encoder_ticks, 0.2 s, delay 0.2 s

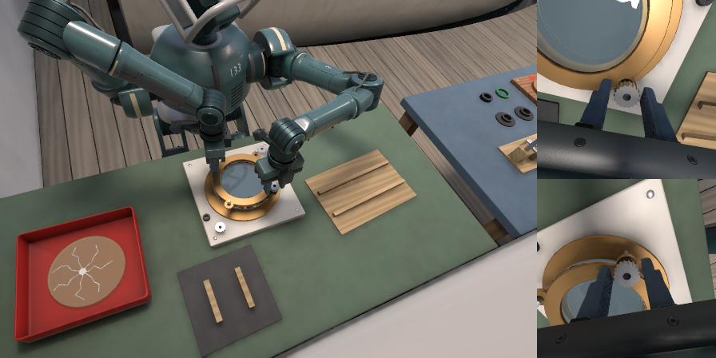R joints 154 16 -129 123 -36 58 167, 300 -63 941, -2 0 -100, -99 17 2, 35. L joints 106 26 -88 99 -75 96 -103, 428 66 941, 0 0 -100, -5 100 0, 35. Torso joints 259. Base. Camera 787 -193 1652, -45 30 -84, 39 91 11
3795,2229,584,3451,1641,2703,3953,35,3250,2342,1041,3172,1196,3141,877,35,259,0,0,2048

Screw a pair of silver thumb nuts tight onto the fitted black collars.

3681,2299,701,3450,1515,2797,3495,35,3293,2340,990,3169,1229,3106,1440,35,258,0,0,2048
